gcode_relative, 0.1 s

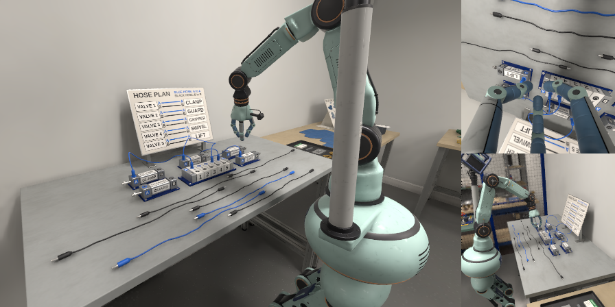R 423 40 1044, 13 -24 -96, 33 93 -18, 21, tips 0 -19 146, 16 9 147, -16 9 147. Base. Camera -249 714 1321, 69 -63 -36, -66 -75 3

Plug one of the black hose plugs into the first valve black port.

G91 G1 X-5.0 Y-2.1 Z-18.2 A-5.9 B2.9 C2.0 S21.1
